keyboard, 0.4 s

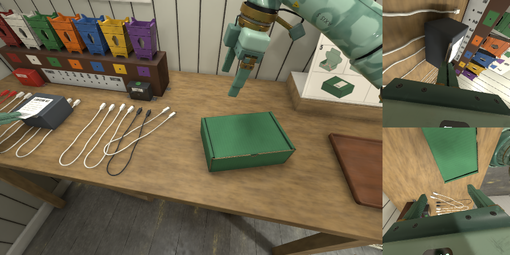R 97 234 369, -21 98 -1, 1 0 -100, 99. L -563 379 380, 51 41 75, 9 -90 43, 2. Base. Head 0 49. Camera 467, 0 75 66, 100 0 0

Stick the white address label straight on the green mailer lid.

L> d4 r25 s3 k1 x2
